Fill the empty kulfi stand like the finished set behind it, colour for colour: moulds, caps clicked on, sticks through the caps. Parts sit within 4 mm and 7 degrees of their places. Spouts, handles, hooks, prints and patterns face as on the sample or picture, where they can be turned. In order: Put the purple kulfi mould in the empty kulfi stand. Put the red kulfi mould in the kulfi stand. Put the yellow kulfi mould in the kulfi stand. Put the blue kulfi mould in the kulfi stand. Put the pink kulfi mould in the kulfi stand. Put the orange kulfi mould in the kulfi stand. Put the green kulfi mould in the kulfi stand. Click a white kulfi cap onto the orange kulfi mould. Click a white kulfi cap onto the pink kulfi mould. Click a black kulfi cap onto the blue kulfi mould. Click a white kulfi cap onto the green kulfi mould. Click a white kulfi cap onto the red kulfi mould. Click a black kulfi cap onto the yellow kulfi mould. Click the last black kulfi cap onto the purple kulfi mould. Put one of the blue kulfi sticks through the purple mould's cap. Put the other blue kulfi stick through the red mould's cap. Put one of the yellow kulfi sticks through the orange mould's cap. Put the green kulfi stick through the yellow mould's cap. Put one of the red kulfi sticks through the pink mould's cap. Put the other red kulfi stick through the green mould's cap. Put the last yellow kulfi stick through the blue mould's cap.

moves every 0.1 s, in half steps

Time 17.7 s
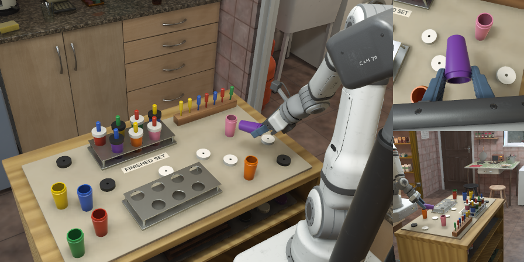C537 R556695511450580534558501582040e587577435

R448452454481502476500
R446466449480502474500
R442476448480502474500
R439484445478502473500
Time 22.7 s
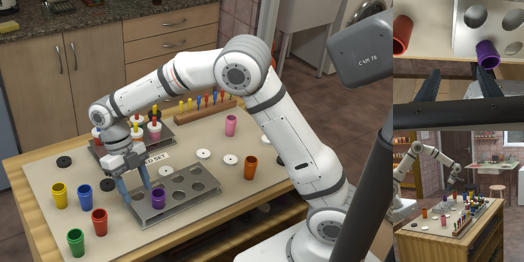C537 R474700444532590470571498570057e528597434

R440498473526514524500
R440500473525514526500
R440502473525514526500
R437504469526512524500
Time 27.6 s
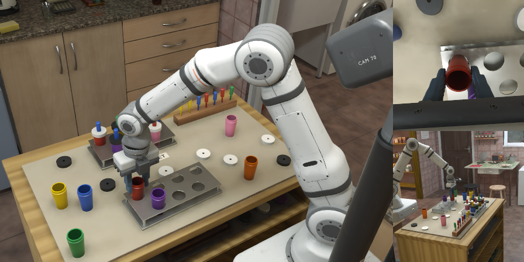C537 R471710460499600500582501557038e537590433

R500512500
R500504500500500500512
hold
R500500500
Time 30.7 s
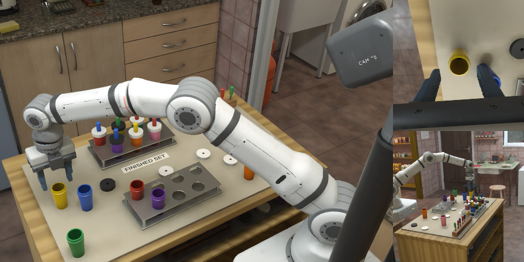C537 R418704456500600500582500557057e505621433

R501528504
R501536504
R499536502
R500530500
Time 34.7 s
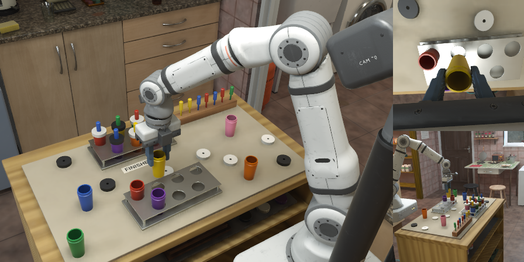C537 R485694469500600500582500557038e553582431

R497552501499500502500
R498562499499500504500
R500566500
R500560500
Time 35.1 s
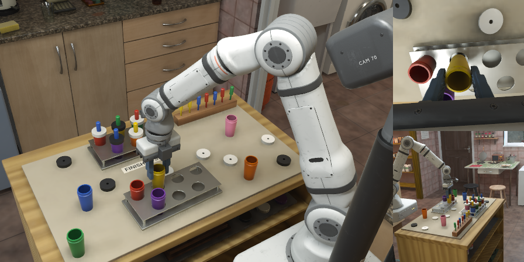C537 R484707469498600499582502557038e547586435

R500544500
R500526500
R500512500
R500506500500500500512
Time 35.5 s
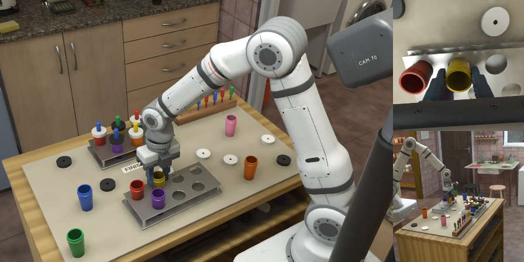C537 R484712469498600499582502557038e544588437

hold
hold
hold
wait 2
R503480499
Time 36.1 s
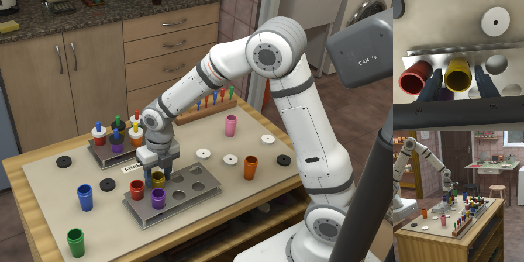C537 R484712469498600499582502557050e543588437

R501458498
R494440498
R482436496
R457448489
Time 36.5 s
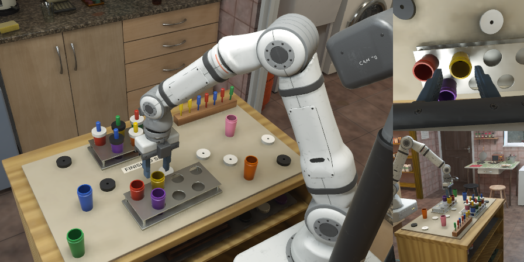C537 R483701469498600499582502557050e548585434

R433468481501500498507
R409490475
R396506470
R392516469
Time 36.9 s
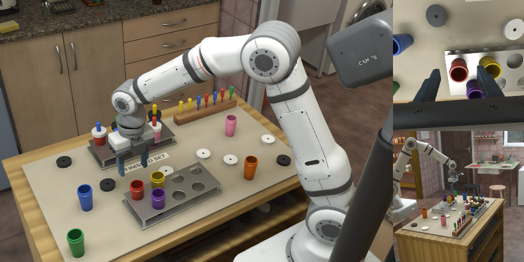C537 R465698464499600500582501557057e538590433

R392522471500500500500
R395524472
R402524472
R425518478
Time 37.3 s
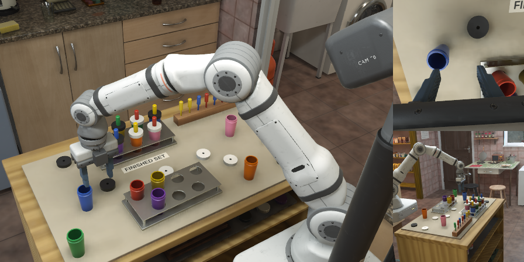C537 R442703458500600500582500557057e522601433

R450512487
R477504494
R492500497500500500500
hold
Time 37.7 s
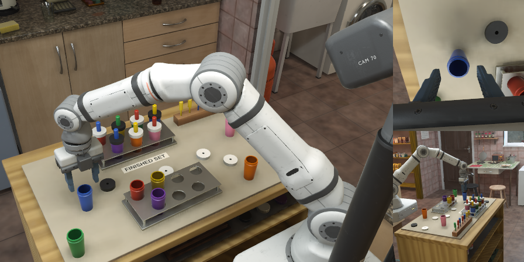C537 R436704456500600500582500557057e517606432

hold
R500514500
R500528500
R500536500
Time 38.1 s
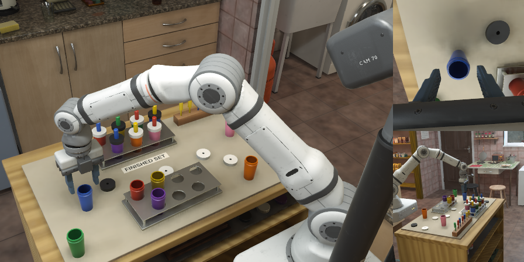C537 R436707456500600500582500557057e516607433

R500536500
R500530500
R500520500500500500493
R500510500
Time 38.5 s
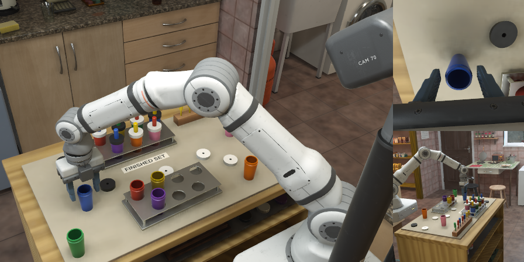C537 R435714456500600500582500557057e514609433

R500504500
R500502500
R500500500500500500493
hold
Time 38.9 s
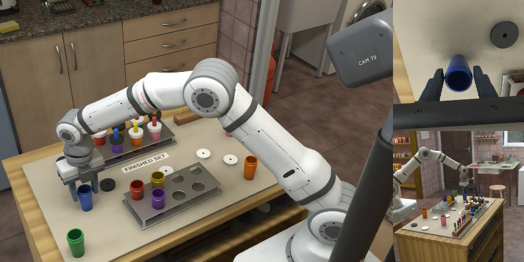C537 R435714456500600500582500557046e514610433

R500500500500500500493
hold
R500500500500500500493
hold
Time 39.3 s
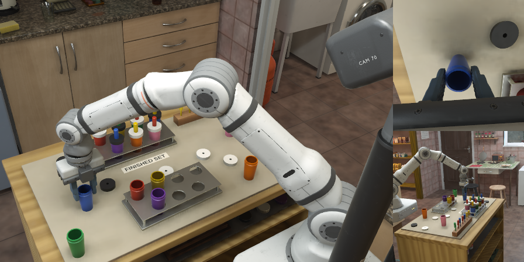C537 R435714456500600500582500557039e514610433

hold
R503480499
R504458499
R517430506
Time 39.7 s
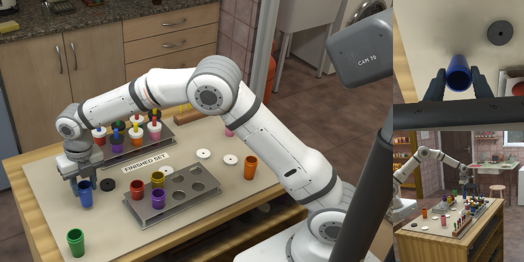C537 R436710456500600500582500557039e515608433

R531416513
R555418524
R576432531
R589448537
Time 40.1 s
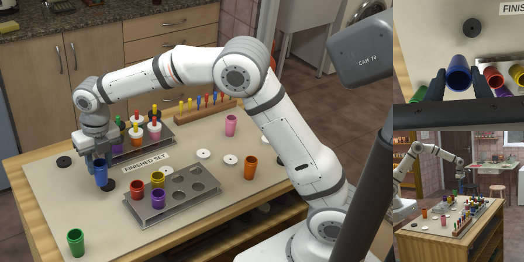C537 R447694460500600500582500557039e527597433

R597464543
R601476544
R604484543
R604490543
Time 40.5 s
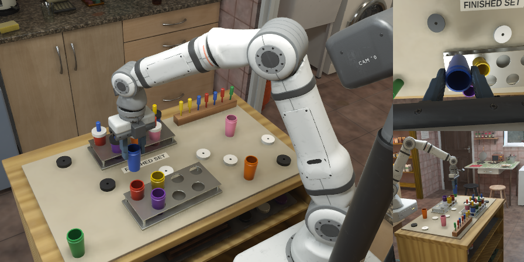C537 R468688469500600500582501557039e543587433

R604494543
R603500545
R603504545
R603512545
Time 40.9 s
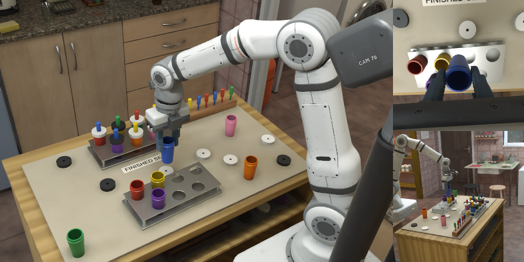C537 R493688480499600499582501557039e557581433

R599518543
R588532539
R572542531
R544544520
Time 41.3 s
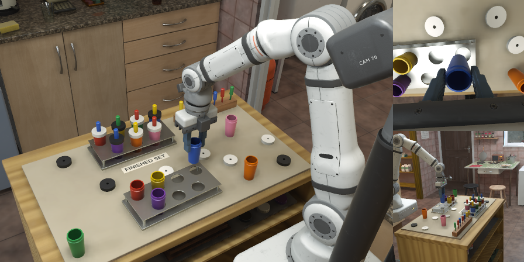C537 R509694486499600499582501557039e564580435

R520538509
R508524503
hold
hold
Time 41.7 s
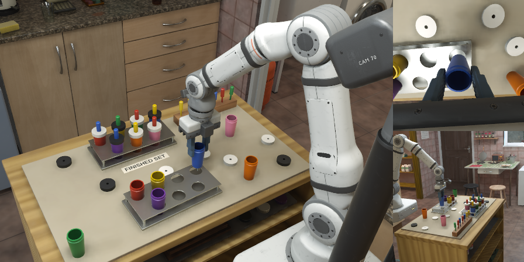C537 R512699488500600500582500557039e563581437

hold
R498514499501500503500
R496532499
R498546499
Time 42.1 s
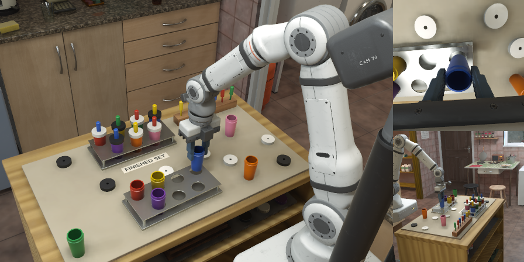C537 R512702487499600500582501557039e561581438

R498552499
R500542500
R500526500
R501512498
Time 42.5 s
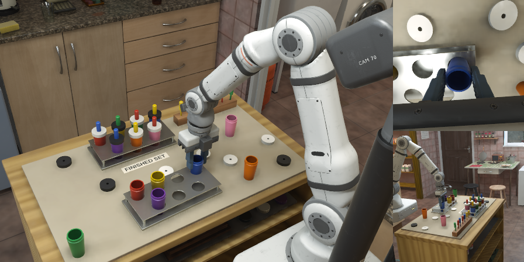C537 R512712487499600500582501557039e557584443

R500506500499500502512
hold
hold
hold
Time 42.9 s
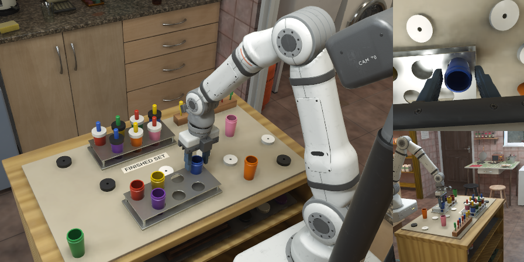C537 R512712487498600500582502557051e557584443

hold
hold
R500482500
R500466500
R504462501
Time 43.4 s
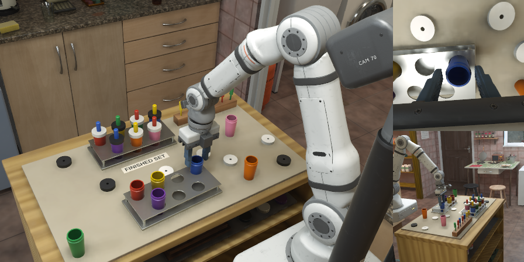C537 R511709488498600500582502557051e559583441

R506468506
R513474528
R525482551501500498506
R538486573
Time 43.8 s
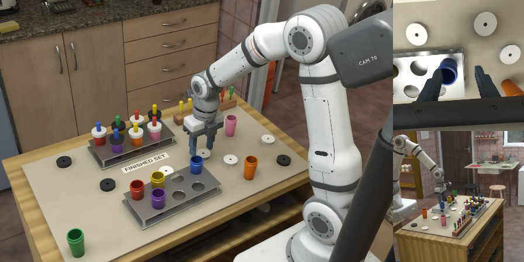C537 R516703495499600500582501557053e562582441

R544490585
R548492593
R547494595501500498500
R548496593
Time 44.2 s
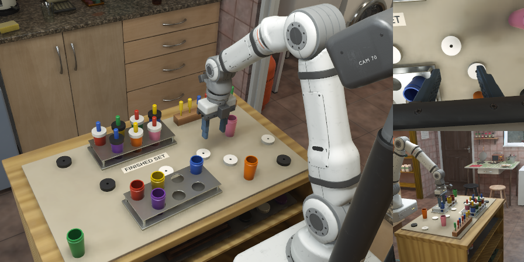C537 R526701515499600500582501557057e564585450

R547496591
R549496591
R546500592
R544506587
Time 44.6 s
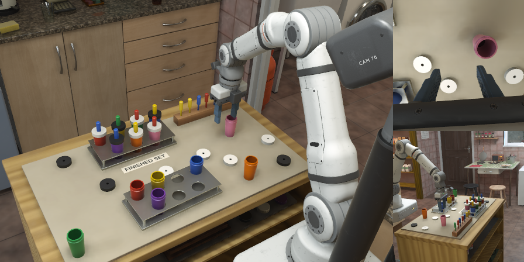C537 R536701534499600499582501557057e566590461

R541510578501500498500
R529512557
R516516533
R506510513
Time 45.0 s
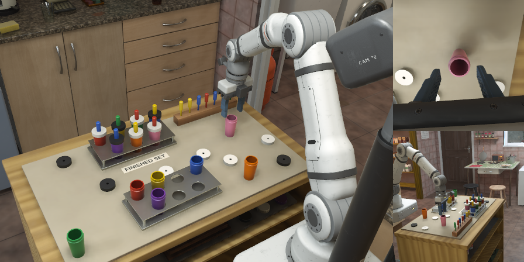C537 R541704545500600499582501557057e567595470

R503504503
hold
hold
R499514497
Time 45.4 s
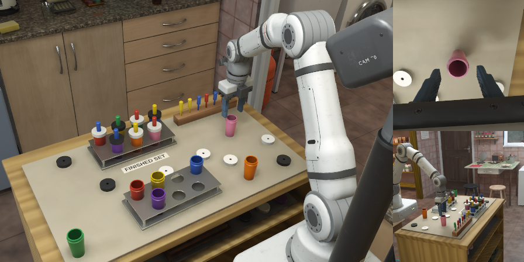C537 R541704545500600500582500557057e567595471

R501528498
R501536498
R500536500
R500528500
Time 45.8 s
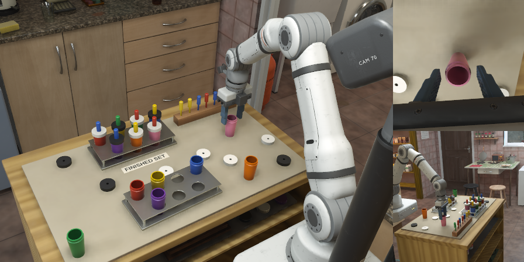C537 R541712545500600500582500557057e566598473

R500520500500500500493
R500510500
R500506500
R500502500502500501493
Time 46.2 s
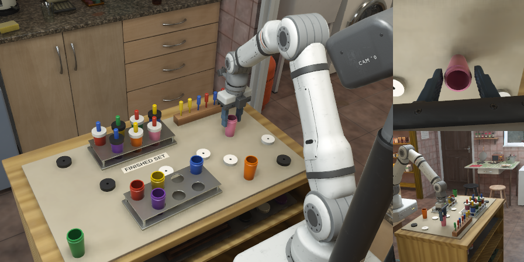C537 R541714545500600500582500557046e565599475

hold
R501498498500500500493
hold
R500500500500500500493
hold
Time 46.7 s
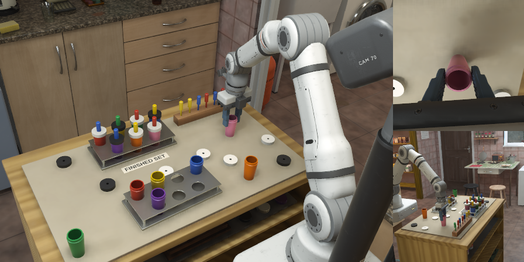C537 R541714545500600500582500557040e565599474

hold
R499482497
R497462490
R489446466
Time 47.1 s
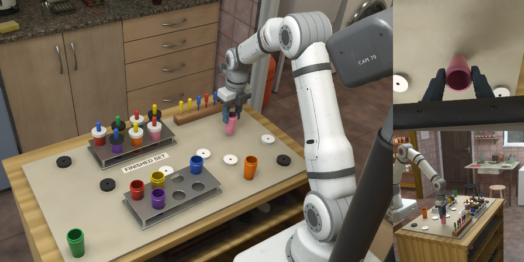C537 R541709543499600500582500557040e566597472

R479444440
R471446420
R465454405
R464460398
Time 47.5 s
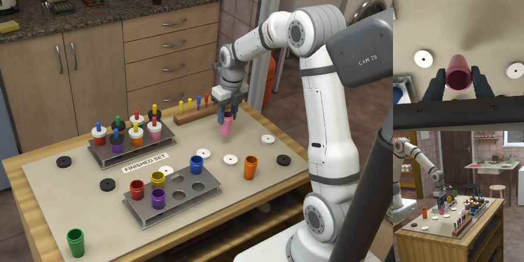C537 R535699528500600501582500557040e567587458

R462464398
R462466398
R462468396
R462470396
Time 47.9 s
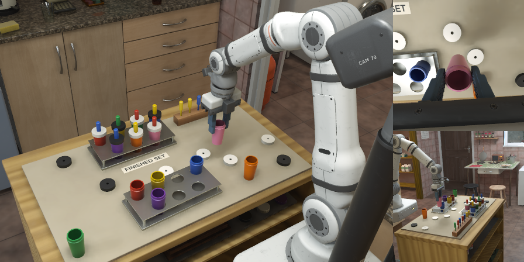C537 R526691504500600501582500557040e569580441

R461474395
R459478392
R461484393
R463498400
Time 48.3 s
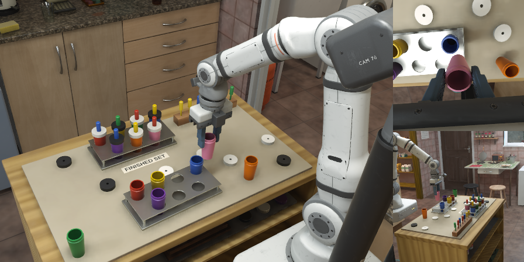C537 R518687481500600501582499557040e573577427

R467510412
R476522441
R487526470
R495518490
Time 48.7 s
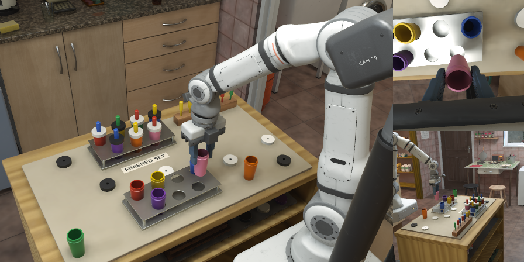C537 R514691470500600501582500557040e573576424

hold
R500500500
R500500500
R500502500
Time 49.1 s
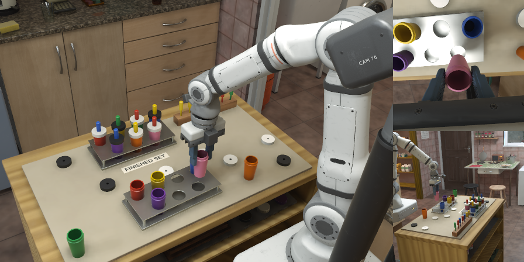C537 R514692470500600500582500557040e572576424

R500516500
R498532499
R497550501502500501500
R499562502504500499500
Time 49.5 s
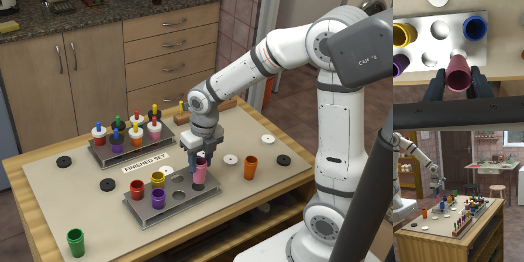C537 R513698470500600501582500557040e569577427

R500564500
R500558500
R500542500
R500526500
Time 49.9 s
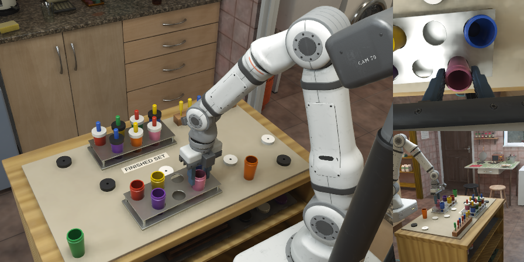C537 R513710470500600502582498557040e561580432

R500512500
R500506500500500500510
hold
hold
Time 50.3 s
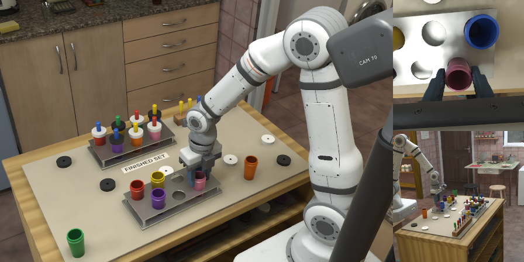C537 R513712470500600502582498557045e560581433

hold
hold
hold
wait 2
R500482500
